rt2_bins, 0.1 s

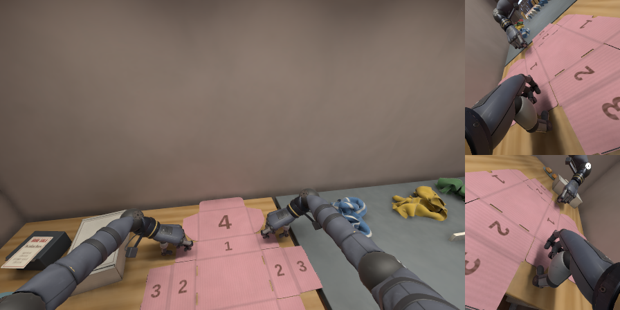R 580 -282 20, 0 10 -99, 4 99 10, 26, tips 16 19 106, 16 75 107, 7 44 75, -10 40 66, -21 39 60. L 596 92 19, -1 -11 -99, 5 99 -11, 26, tips 16 -19 106, 16 -75 107, 6 -44 75, -10 -40 66, -21 -39 60. Base. Head -12 30. Camera 139 -19 687, 85 -18 -50, -21 -98 0

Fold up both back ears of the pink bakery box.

0 128 128 123 129 128 127 187 128 128 128 128 128 128 128 128 128 128 128 128 128 128 128 128 128 124 128 127 128 186 128 128 128 128 128 128 128 128 128 128 128 128 128 128 128 128 128 128 128 128
